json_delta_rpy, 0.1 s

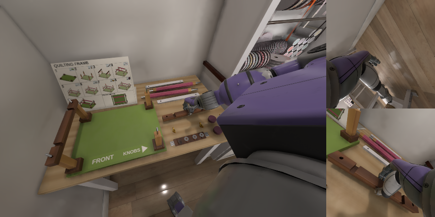R 362 -431 805, 0 0 -100, 93 -37 0, 22, tips 15 27 124, 23 64 126, 6 64 126, -10 41 57. L -195 246 483, -65 -65 -40, 31 -70 64, 96, tips 15 12 123, 21 -106 124, 4 -106 125, -13 -107 122. Base. Head -40 50. Camera 141 -50 1323, 49 -42 -76, -64 -76 0

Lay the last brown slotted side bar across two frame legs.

{"right": {"position": {"x": 9.8, "y": 6.0, "z": 12.0}, "rotation": {"roll": -0.1, "pitch": 0.0, "yaw": 3.7}, "grip": 0.08}}
